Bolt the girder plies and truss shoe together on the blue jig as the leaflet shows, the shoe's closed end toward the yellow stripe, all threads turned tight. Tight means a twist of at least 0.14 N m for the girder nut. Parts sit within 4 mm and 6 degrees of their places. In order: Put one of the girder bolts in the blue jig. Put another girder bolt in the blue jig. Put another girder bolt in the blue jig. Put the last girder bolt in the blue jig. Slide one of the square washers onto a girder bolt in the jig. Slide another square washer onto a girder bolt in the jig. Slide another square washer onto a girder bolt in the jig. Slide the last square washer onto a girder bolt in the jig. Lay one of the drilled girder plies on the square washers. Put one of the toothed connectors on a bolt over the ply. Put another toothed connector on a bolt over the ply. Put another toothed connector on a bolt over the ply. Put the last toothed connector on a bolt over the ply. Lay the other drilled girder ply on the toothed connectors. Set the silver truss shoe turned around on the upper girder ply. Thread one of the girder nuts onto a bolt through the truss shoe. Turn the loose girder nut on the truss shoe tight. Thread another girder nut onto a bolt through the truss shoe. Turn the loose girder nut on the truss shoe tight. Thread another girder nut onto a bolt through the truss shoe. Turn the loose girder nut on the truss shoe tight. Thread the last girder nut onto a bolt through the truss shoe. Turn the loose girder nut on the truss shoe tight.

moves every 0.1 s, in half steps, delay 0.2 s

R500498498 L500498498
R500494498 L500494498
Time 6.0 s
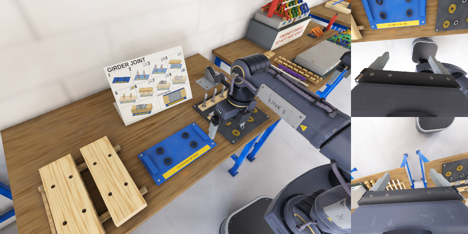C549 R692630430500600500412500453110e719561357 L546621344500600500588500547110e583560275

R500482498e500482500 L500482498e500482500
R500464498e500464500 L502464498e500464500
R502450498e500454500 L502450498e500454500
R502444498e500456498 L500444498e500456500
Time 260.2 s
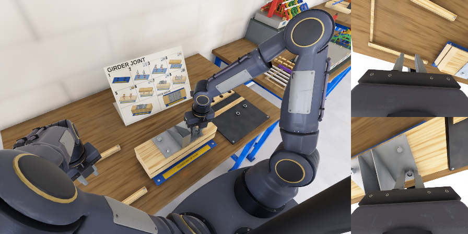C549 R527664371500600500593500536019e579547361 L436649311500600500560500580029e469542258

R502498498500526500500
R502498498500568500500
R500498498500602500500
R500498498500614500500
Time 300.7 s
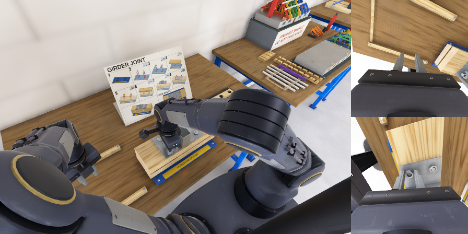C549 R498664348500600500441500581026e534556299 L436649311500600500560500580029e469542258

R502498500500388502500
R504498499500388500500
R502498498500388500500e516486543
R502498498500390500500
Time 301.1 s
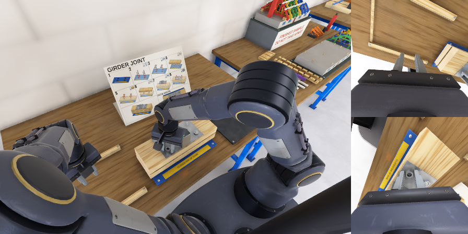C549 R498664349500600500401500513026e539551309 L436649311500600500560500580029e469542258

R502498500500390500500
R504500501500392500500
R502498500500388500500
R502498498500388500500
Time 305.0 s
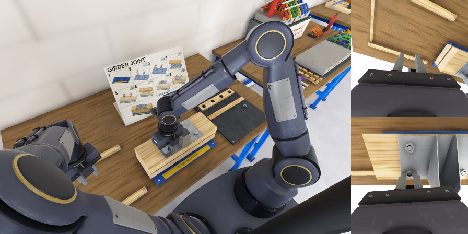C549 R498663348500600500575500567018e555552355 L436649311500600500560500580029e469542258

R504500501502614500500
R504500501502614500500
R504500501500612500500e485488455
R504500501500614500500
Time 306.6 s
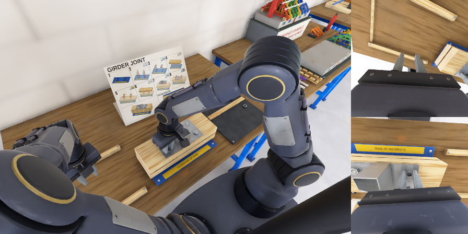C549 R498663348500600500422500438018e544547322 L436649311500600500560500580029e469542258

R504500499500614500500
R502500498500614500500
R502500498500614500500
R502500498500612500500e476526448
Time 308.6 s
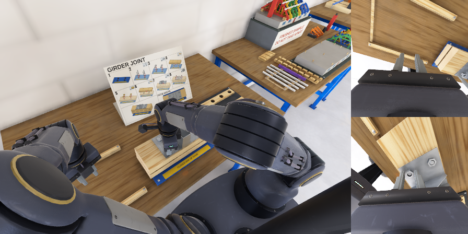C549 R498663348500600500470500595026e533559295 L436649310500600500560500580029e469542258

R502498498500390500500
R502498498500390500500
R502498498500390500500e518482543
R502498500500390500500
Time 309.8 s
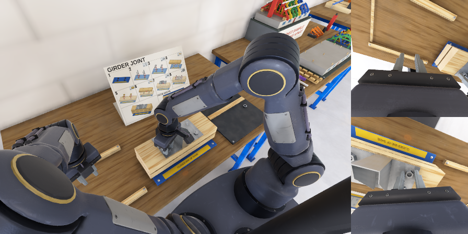C549 R498664348500600500460500408026e545547325 L436649310500600500560500580029e469542258

R504498499500390500500e514502541
R504498499500388500500
R502498500500388500500
R502498500500390500500
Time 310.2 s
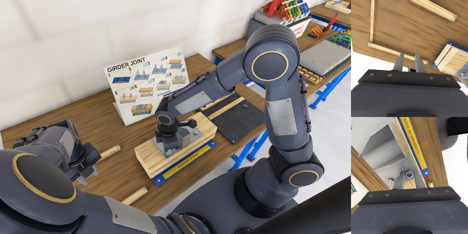C549 R498663348500600500538500407026e548547334 L436649311500600500560500580029e469542258

R502500498500390500500
R504500499500388500500e512510538
R502498500500388500500
R502498500500390500500
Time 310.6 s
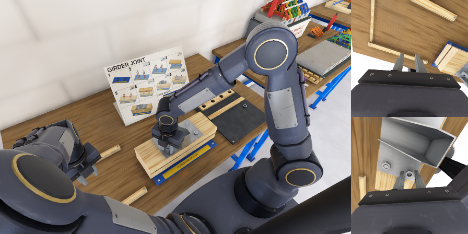C549 R498664348500600500593500463026e551548343 L436649311500600500560500580029e469542258

R502498498500390500500
R502500498498396500500
R502500498498432500500
R502500500500474502500
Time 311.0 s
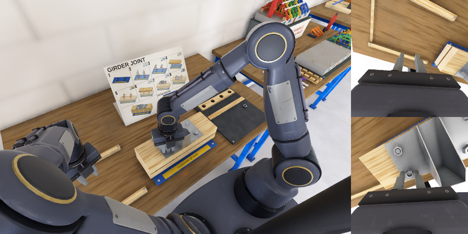C549 R498663348500600500591500541026e554550351 L436649311500600500560500580029e469542258

hold
hold
R504498499500500500474
hold
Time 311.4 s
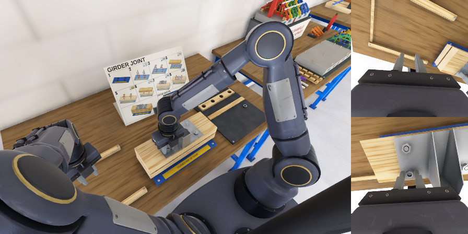C549 R498664348500600500581500559026e555552355 L436649311500600500560500580029e469542258

hold
hold
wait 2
R502498500500508500500
R502498500500546500500e491492478
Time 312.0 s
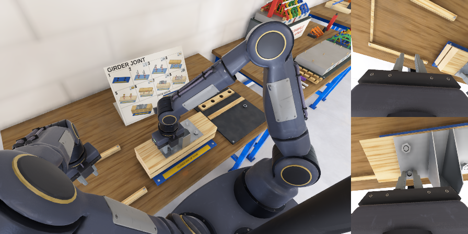C549 R498663348500600500581500559018e555552355 L436649311500600500560500580029e469542258

R502498500500588500500
R502500500500612500500
R502500500500614500500
R502500500500612500500
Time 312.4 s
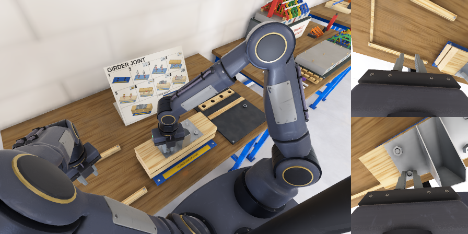C549 R498663348500600500598500520018e554550351 L436649310500600500560500580029e469542258

R502500500500614500500
R504500499500614500500
R504500499502612500500e483492451
R504500499500612500500
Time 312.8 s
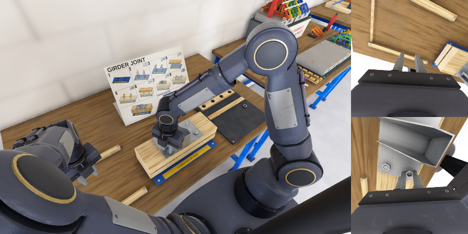C549 R498664348500600499581500441018e551548343 L436649311500600500560500580029e469542258

R504500501500614500500
R504500501500612500500
R504500499500612498500e479502450
R504500499500614498500
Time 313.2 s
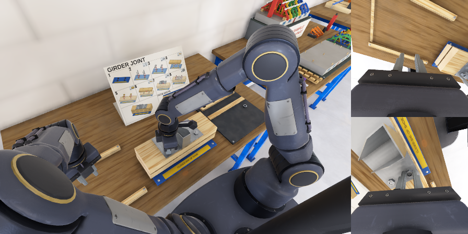C549 R498664348500600500513500401018e548546334 L436649311500600500560500580029e469542258

R504500499500614500500
R504500499500616500500
R504500499500614500500
R504500499500612500500e476514448
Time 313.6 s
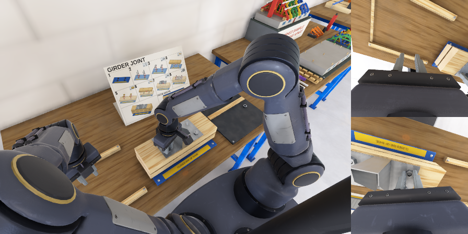C549 R498664348500600500435500424018e545547324 L436649311500600500560500580029e469542258

R504500499500614500500
R502500498500612500500
R502500498500612500500
R502500498500614500500
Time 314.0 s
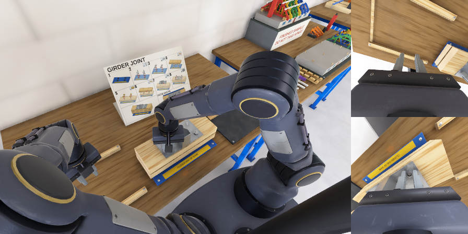C549 R498664348500600500400500495018e541549313 L436649311500600500560500580029e469542258

R502500498500612500500
R502500498500612500500e476530450
R502498498500614500500
R502498498500612500500
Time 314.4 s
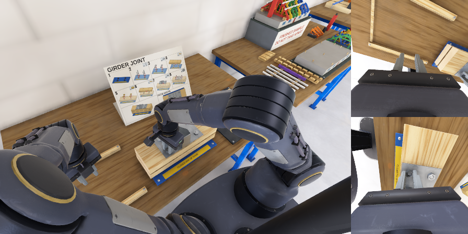C549 R498664348500600500429500570018e537553304 L436649311500600500560500580029e469542258

R502498498500608500500
R502498498500568500500
R502498500500526500500
hold
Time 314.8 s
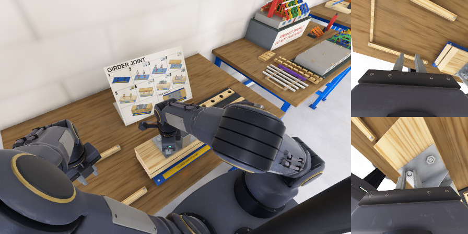C549 R498664348500600500497500600018e532560294 L436649311500600500560500580029e469541258

hold
R502498498500498500510
R502498498500500500508
hold
hold
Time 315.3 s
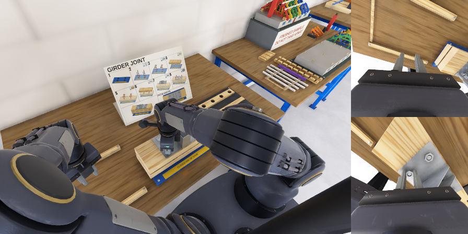C549 R498664348500600500502500600018e532561293 L436649311500600500560500580029e469541258

hold
hold
R504500501500492502500
R504500501500452502500e506490513
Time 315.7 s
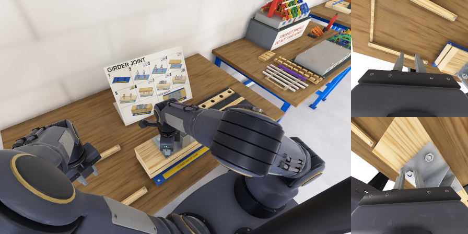C549 R498664348500600500502500600026e532561293 L436649310500600500560500580029e469541258

R504500501500410500500
R502498500500390500500
R502498500500388500500
R502498498500386500500
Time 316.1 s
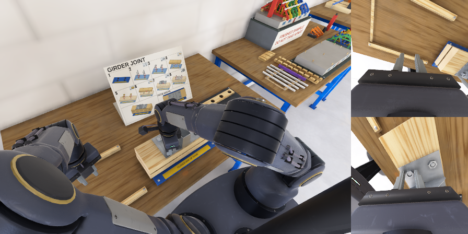C549 R498664348500600500460500592026e533558296 L436649310500600500560500580029e469542258

R502498498500384500500
R502498498500384500500
R502498500500386500500e519482546
R504498501500384500500
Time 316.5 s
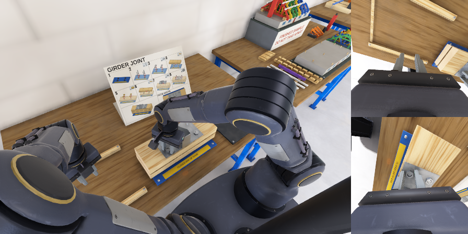C549 R498664348500600500405500532026e538552306 L436649311500600500560500580029e469542258

R502498500500382500500
R504500499500384500500
R502500498500384500500
R502498498500386500500e515494545
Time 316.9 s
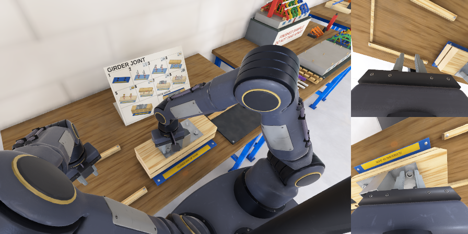C549 R498664348500600500413500451026e542548317 L436649311500600500560500580029e469542258

R502498500500388500500
R502498498500386500500
R502498498500386500500
R504500501500386500500
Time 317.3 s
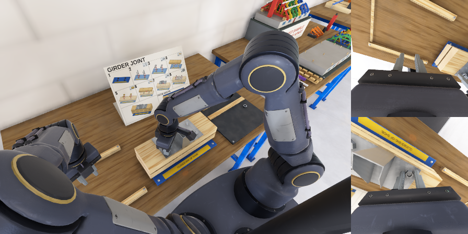C549 R498664348500600500479500402026e546547327 L436649311500600500560500580029e469542258

R504500501500384500500e514504543
R502498498500388500500
R502498498500386500500
R502498500500384500500
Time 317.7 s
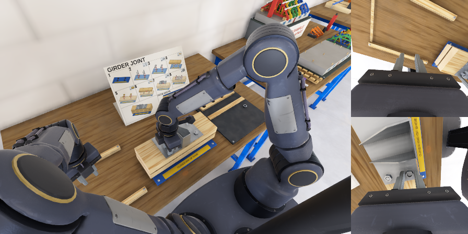C549 R498664348500600500558500418026e549547337 L436649311500600500560500580029e469542258

R504500501500384500500
R502498498500386500500
R502498498500384500500e512512538
R502498500500386500500
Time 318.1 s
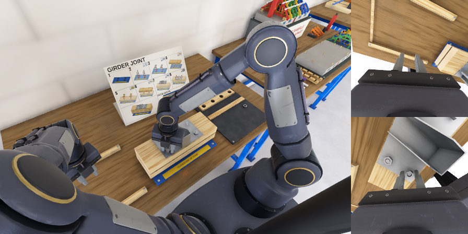C549 R498664348500600500599500489026e552549346 L436649311500600500560500580029e469542258

R504500499500386500500
R502500498500384500500
R502500498500386500500
R502500500498384500500e509518536
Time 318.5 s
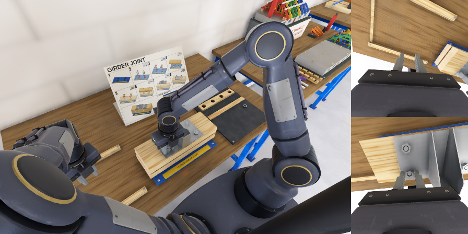C549 R498664348500600500575500566026e555552354 L436649311500600500560500580029e469542258

R504500501498392500500
R502498500500430500500
hold
hold
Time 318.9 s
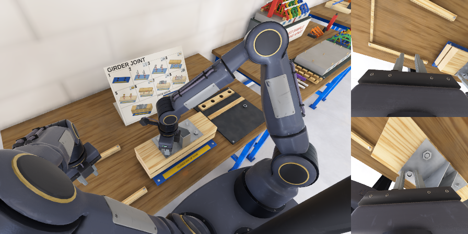C549 R498664348500600500507500600026e557555362 L436649311500600500560500580029e469542258

hold
R502500498500500502474
hold
R504498499500500500500
hold
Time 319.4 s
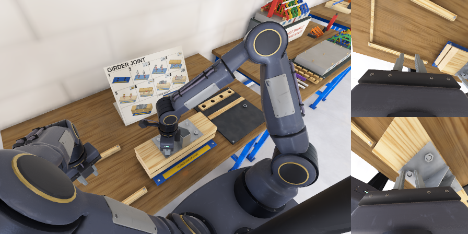C549 R498664348500600500502500600026e557556363 L436649311500600500560500580029e469542258

hold
hold
R502498498500526500500
R502498498500568500500
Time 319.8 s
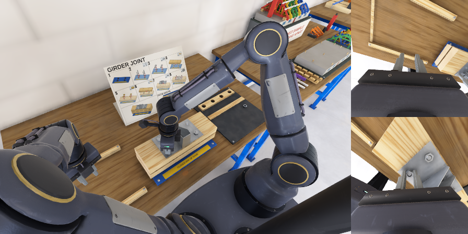C549 R498664348500600500502500600018e557556363 L436649311500600500560500580029e469542258

R502498498500600500500
R502498498500614500500
R502498498500614500500
R502498498500614500500
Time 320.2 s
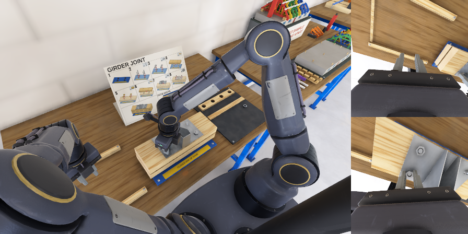C549 R498664348500600500551500586018e556554359 L436649311500600500560500580029e469541258

R504498499500612500500e486484459
R504498499500614500500
R502498498500612500500
R502498498500612500500
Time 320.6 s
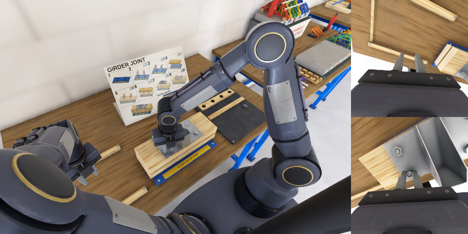C549 R498664348500600500598500520018e554550351 L436649311500600500560500580029e469541258

R502498498500614500500
R502498498500614500500e485492455
R502498498500614500500
R502498498500614500500
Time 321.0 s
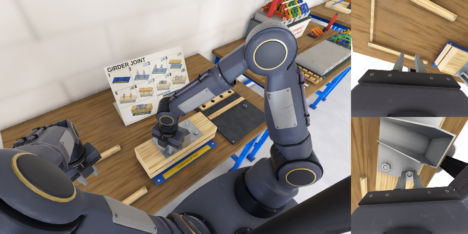C549 R498664348500600500582500442018e551548343 L436649311500600500560500580029e469541258

R504498499500614500500
R504498499500614500500e483500453
R504498499500612500500
R502498498500612500500
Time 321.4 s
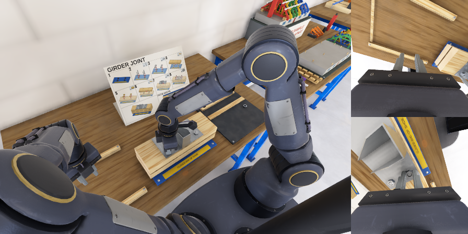C549 R498664348500600500513500401018e548547334 L436649311500600500560500580029e469542258

R502498498500614500500
R502498498500614500500
R504498499500614500500e477510450
R504498499500614500500
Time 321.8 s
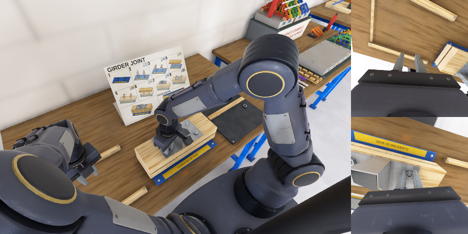C549 R498664348500600500436500423018e545547324 L436649311500600500560500580029e469542258

R504498499500612500500
R502498498500612500500
R502498498500612500500e477522450
R504498499500612500500
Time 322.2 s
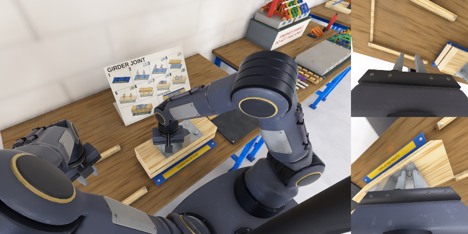C549 R498664348500600500400500495018e541549314 L436649311500600500560500580029e469541258

R504498501500588500500
R502498500500548500500
hold
hold
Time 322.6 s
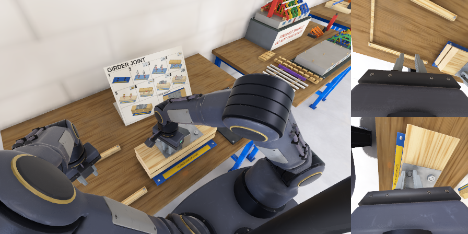C549 R498664348500600500420500560018e537553304 L436649310500600500560500580029e469542258

hold
R504498499500498500510
R504498499500498500508
R504498499500500500500
hold
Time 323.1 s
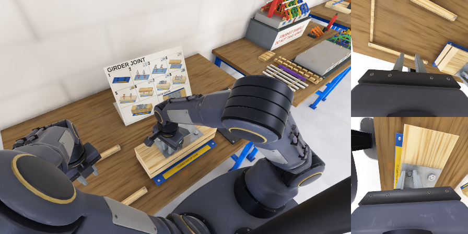C549 R498664348500600500421500561018e536554304 L436649311500600500560500580029e469542258

hold
R502498500
R502498500500476500500
R502500500500434500500
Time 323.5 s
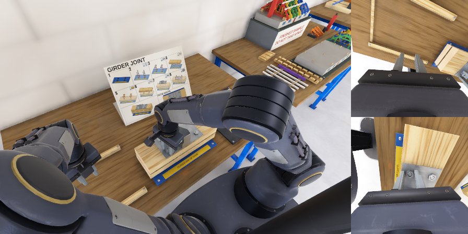C549 R498664348500600500421500561026e536554304 L436649310500600500560500580029e469542258

R502500500500400500500e516482539
R502500500500388500500
R502498498500390500500
R502498500500388502500
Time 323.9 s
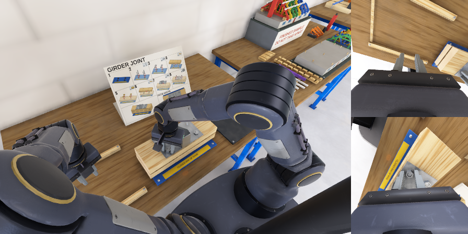C549 R498664348500600500401500515026e538551309 L436649311500600500560500580029e469542258

R504498499500390500500e517488545
R504498501500388500500
R502498498500390500500
R502500500500388500500
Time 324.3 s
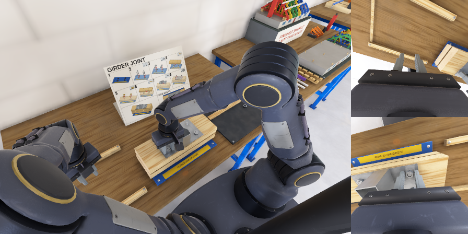C549 R498664348500600500420500440026e542548319 L436649311500600500560500580029e469542258

R502500498500390500500
R502498498500390500500e514500541
R502498498500390500500
R504500501500390500500
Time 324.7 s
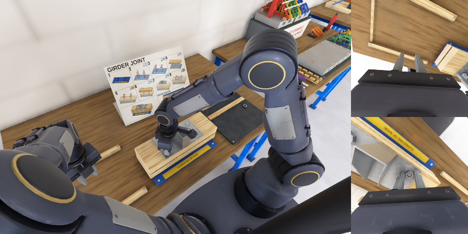C549 R498664348500600500489500401026e546547329 L436649311500600500560500580029e469542258

R504500501500388500500
R504498501500392500500
R502498498500392500500e512508538
R502500498500390500500
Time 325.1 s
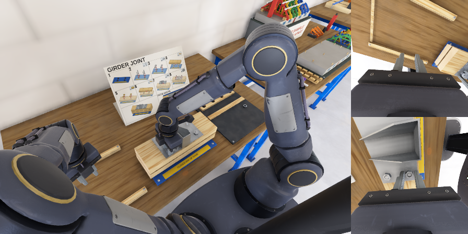C549 R498664348500600500565500424026e549547338 L436649311500600500560500580029e469542258

R502500498500390500500
R502498500500390500500
R502498500500388500500
R502500500500388500500e511512536
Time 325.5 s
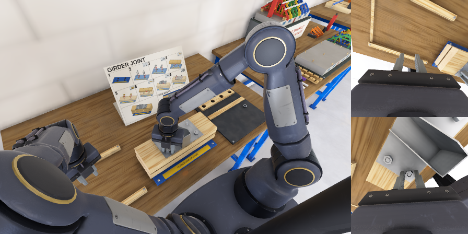C549 R498664348500600500600500493026e552549346 L436649311500600500560500580029e469542258

R502500498500390500500
R502500498500390500500
R504500499498388500500
R504500501498390500500
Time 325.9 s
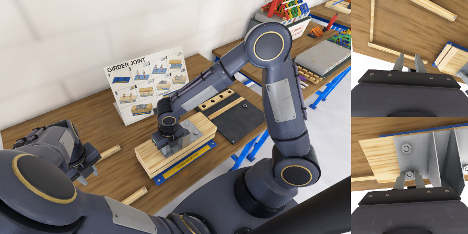C549 R498664348500600501574499567026e554552354 L436649311500600500560500580029e469542258

R502498500500414500500
R502498498500458502500
hold
R502498500500500500500
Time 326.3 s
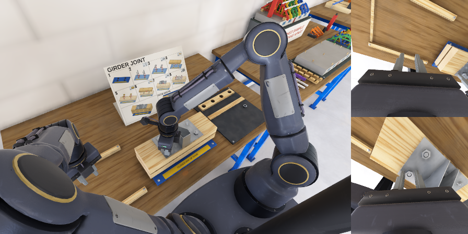C549 R498664348500600500515500599026e557556362 L436649311500600500560500580029e469542258

hold
R502500498
R502500498500500500474
hold
hold
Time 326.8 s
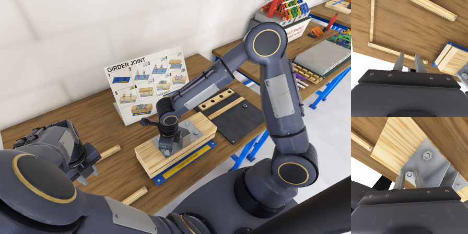C549 R498664348500600500514500599026e557556363 L436649311500600500560500580029e469542258

hold
hold
hold
R502500498500524500500
R502500498500564500500e492484474
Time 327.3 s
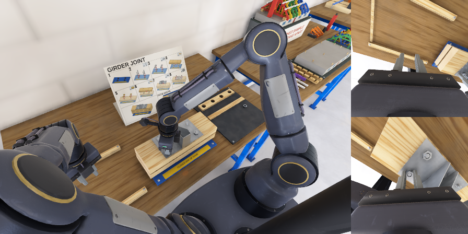C549 R498664348500600500513500599018e557556363 L436649311500600500560500580029e469542258

R502500498500596500500
R502500498500606500500
R502500498500608500500
R502500498500608500500
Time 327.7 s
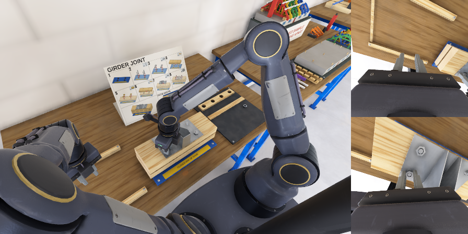C549 R498664348500600500550500586018e555554359 L436649311500600500560500580029e469541258

R504500499500606500500
R504500499500606500500
R502500498500606500500
R502500498500606498500e485488455
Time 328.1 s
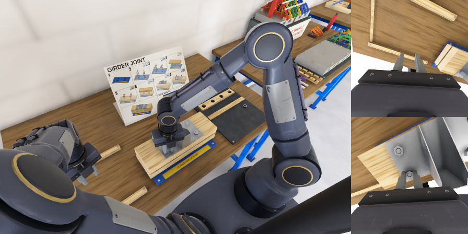C549 R498664348500600500597500526018e553550351 L436649311500600500560500580029e469542258

R502500498500606500500
R504500499500604500500
R504500499500608500500
R502500498500608498500
